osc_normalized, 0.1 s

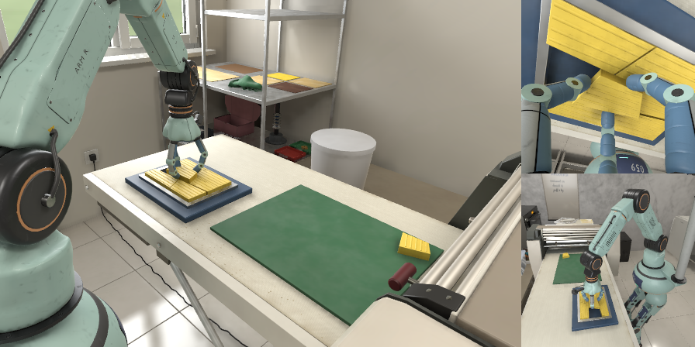R 454 222 50, -2 0 -100, -21 -98 1, 49, tips 0 -31 147, 27 17 146, -30 17 147. Base. Camera -151 -505 495, 71 55 -44, 62 -78 4

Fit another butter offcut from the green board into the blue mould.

[0.000, 0.000, 0.000, 0.000, 0.000, 0.000, 0.52, 0.000, -0.014, 0.007, 0.013, 0.005, 0.006, -0.021, 0.016, 0.006, 0.000, 0.000, 0.000]
